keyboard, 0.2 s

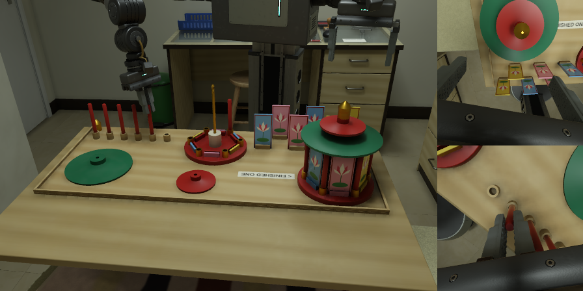R -229 481 1090, 14 98 -13, -70 0 -72, 11. L 304 270 858, 0 100 0, -91 0 40, 110. Base. Camera 595, -2 49 87, 100 4 0

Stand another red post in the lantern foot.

R> r2 x11 L> w1 e1 x40
